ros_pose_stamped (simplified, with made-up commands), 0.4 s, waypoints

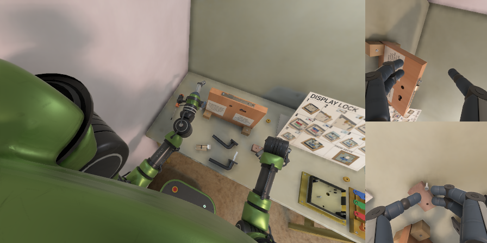R 497 -246 39, 3 -2 -100, -87 50 -3, 17, tips 0 -17 129, 12 16 131, -12 17 131. L 569 162 230, 91 -4 -42, 42 24 87, 90, tips 0 54 146, 12 -53 147, -12 -52 147. Base. Camera 90 30 825, 43 22 -88, 46 -89 0
right_pose: {position: {x: 0.4972, y: -0.2462, z: 0.0394}, orientation: {x: -0.500, y: 0.866, z: -0.015, w: 0.008}}
right_gripper: {position: 0.0166}
right_thumb: {thumb_x: 0.0000, thumb_y: -0.0172, thumb_z: 0.1290}
right_index: {index_x: 0.0115, index_y: 0.0165, index_z: 0.1306}
right_middle: {middle_x: -0.0115, middle_y: 0.0165, middle_z: 0.1307}
left_pose: {position: {x: 0.5690, y: 0.1615, z: 0.2298}, orientation: {x: 0.528, y: 0.658, z: 0.315, w: 0.435}}
left_gripper: {position: 0.0897}
left_thumb: {thumb_x: 0.0000, thumb_y: 0.0542, thumb_z: 0.1457}
left_index: {index_x: 0.0115, index_y: -0.0528, index_z: 0.1467}
left_middle: {middle_x: -0.0115, middle_y: -0.0524, middle_z: 0.1469}
base: {forward: 0.0000, left: 0.0000, turn_left: 0.000}

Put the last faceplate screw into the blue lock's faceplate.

right_pose: {position: {x: 0.4979, y: -0.2441, z: 0.0180}, orientation: {x: -0.500, y: 0.866, z: -0.015, w: 0.012}}
right_gripper: {position: 0.0164}
right_thumb: {thumb_x: 0.0000, thumb_y: -0.0173, thumb_z: 0.1289}
right_index: {index_x: 0.0115, index_y: 0.0166, index_z: 0.1305}
right_middle: {middle_x: -0.0115, middle_y: 0.0166, middle_z: 0.1306}
left_pose: {position: {x: 0.5690, y: 0.1614, z: 0.2299}, orientation: {x: 0.528, y: 0.658, z: 0.315, w: 0.435}}
left_gripper: {position: 0.0901}
left_thumb: {thumb_x: 0.0000, thumb_y: 0.0545, thumb_z: 0.1457}
left_index: {index_x: 0.0115, index_y: -0.0532, index_z: 0.1467}
left_middle: {middle_x: -0.0115, middle_y: -0.0531, middle_z: 0.1468}
base: {forward: 0.0000, left: 0.0001, turn_left: 0.000}
